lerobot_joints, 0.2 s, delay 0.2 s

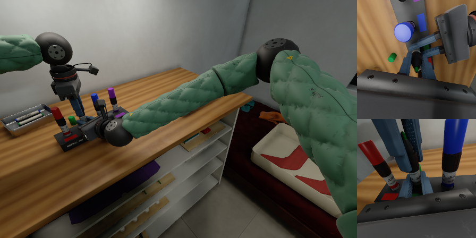R joints 100 7 -113 113 -8 -46 -67, 654 354 57, 53 83 -17, 84 -54 0, 20. L joints 120 65 -113 119 102 -88 160, 653 351 105, 0 0 -100, -95 -32 0, 24. Torso joints 442. Base. Camera 148 4 437, 80 -1 -59, -1 -100 0
{"right_j1.pos": 100.3, "right_j2.pos": 7.3, "right_j3.pos": -112.5, "right_j4.pos": 112.8, "right_j5.pos": -8.4, "right_j6.pos": -45.7, "right_j7.pos": -66.8, "right_grip.pos": 19, "left_j1.pos": 119.5, "left_j2.pos": 64.6, "left_j3.pos": -112.5, "left_j4.pos": 119.1, "left_j5.pos": 102.1, "left_j6.pos": -87.8, "left_j7.pos": 160.3, "left_grip.pos": 22, "t1.pos": 442.5, "forward.pos": 0.0, "left.pos": 0.0, "turn_left.pos": 0.0}

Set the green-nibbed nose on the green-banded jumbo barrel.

{"right_j1.pos": 100.3, "right_j2.pos": 7.3, "right_j3.pos": -112.5, "right_j4.pos": 112.8, "right_j5.pos": -8.4, "right_j6.pos": -45.7, "right_j7.pos": -66.8, "right_grip.pos": 0, "left_j1.pos": 118.2, "left_j2.pos": 64.8, "left_j3.pos": -111.2, "left_j4.pos": 119.0, "left_j5.pos": 101.9, "left_j6.pos": -88.1, "left_j7.pos": 117.9, "left_grip.pos": 0, "t1.pos": 443.1, "forward.pos": 0.0, "left.pos": 0.1, "turn_left.pos": 0.0}
